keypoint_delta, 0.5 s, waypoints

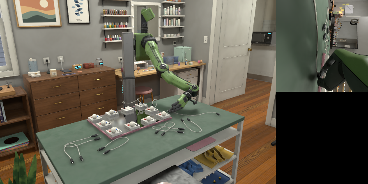R 210 557 1378, -83 55 8, -15 -9 -98, 0, tips 13 37 124, 16 59 125, 7 44 65, -10 42 58. Base. Camera 1415, -1 29 96, 100 2 0

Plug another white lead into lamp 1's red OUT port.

R499504500501500499501500499t500503499i500496499m500500500r500501500 B500500500
